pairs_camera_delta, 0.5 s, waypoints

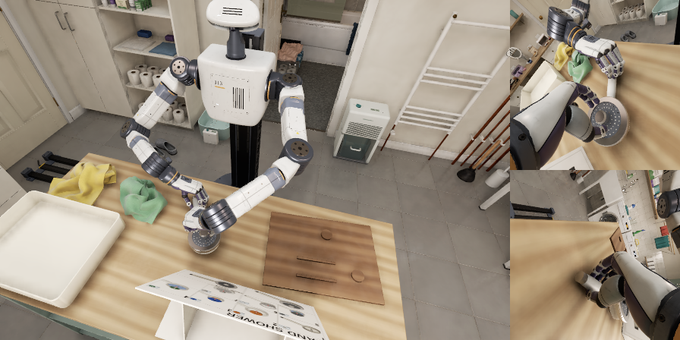R -226 137 997, 12 91 39, 99 -16 7, 22, tips 15 27 124, 21 63 125, 5 66 126, -12 64 121, -27 61 109. L -173 197 858, -4 69 72, 79 47 -40, 46, tips 16 -15 124, 24 -76 125, 6 -76 126, -10 -40 66, -22 -39 59. Base. Camera 845, 4 -69 -73

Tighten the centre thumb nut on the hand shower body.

R: position x=+0 y=+0 z=+0 rotation rx=+0.1 ry=+0.2 rz=+0.4 grip=-15 thumb thumb_x=+5 thumb_y=+19 thumb_z=-5 index index_x=+0 index_y=-5 index_z=-1 middle middle_x=+0 middle_y=-8 middle_z=-2 ring ring_x=+0 ring_y=-2 ring_z=-1 little little_x=+0 little_y=+0 little_z=+0 | L: position x=+2 y=-1 z=+0 rotation rx=+2.3 ry=-32.6 rz=-34.6 grip=-3 thumb thumb_x=-1 thumb_y=-2 thumb_z=+0 index index_x=+0 index_y=+0 index_z=+0 middle middle_x=+0 middle_y=+0 middle_z=+0 ring ring_x=+0 ring_y=+0 ring_z=+0 little little_x=+1 little_y=+0 little_z=+0 | base forward=+0 left=+0 turn_left=+0.0
